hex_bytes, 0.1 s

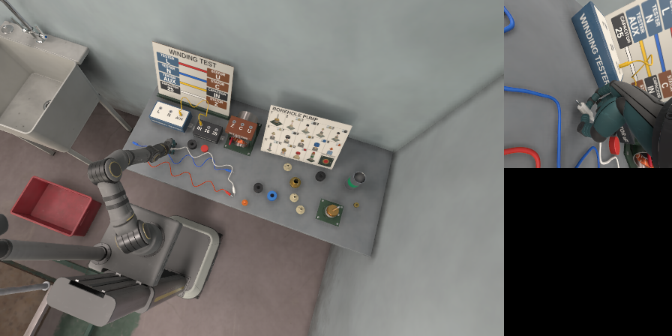R -384 1404 559, 28 96 -5, 15 0 99, 3, tips 13 27 90, 17 47 91, 5 38 53. Base. Camera 1416, 2 95 31, 100 -2 0

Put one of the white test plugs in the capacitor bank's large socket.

7FC800812800800800FF1800800800800800800800800800800800800
